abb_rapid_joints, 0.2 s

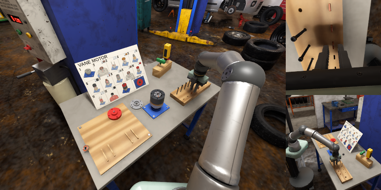R joints 25 47 20 72 -16 64 44, 654 -155 64, -1 0 -100, -75 -66 0, 18. Torso joints 488. Base. Head 2 45. Camera 14 153 644, 70 3 -71, 4 -100 0
MoveAbsJ [25.4,47.1,19.7,71.7,-16.0,64.3,44.4], vmax, fine, tool0;
g_MoveTo 18.0;
Set_torso [488.4];
Set_base [0.0,0.0,0.0];
Set_head [2.2,45.2];

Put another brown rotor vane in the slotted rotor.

MoveAbsJ [25.4,47.1,19.8,71.7,-15.9,64.1,44.3], vmax, fine, tool0;
Set_base [0.0,-0.1,0.0];
Set_head [2.0,45.2];
